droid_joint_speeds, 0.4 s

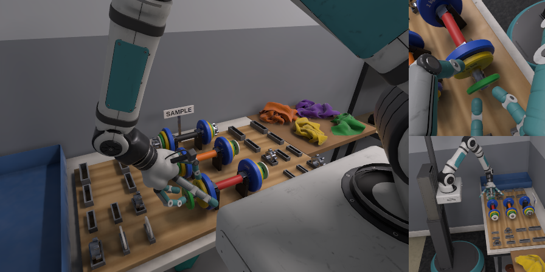R joints -38 44 112 -36 55 -24, 437 141 125, 0 -60 -80, -1 80 -60, 55, tips 0 -41 147, 113 -37 129, 19 27 147, -19 26 146, -111 -36 131. Torso joints 777. Base. Camera -9 324 561, 76 -41 -50, -46 -89 1

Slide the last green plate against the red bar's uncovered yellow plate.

[-0.08, 0.18, -0.16, -0.11, 0.36, 0.12, 0.68, 0.000, 0.012, -0.002, 0.000, 0.000, 0.000, 0.000, 0.000, 0.000, 0.000, 0.000, 0.000, -0.003, -0.002, -0.003, 0.000, 0.000, 0.000, 0.000]
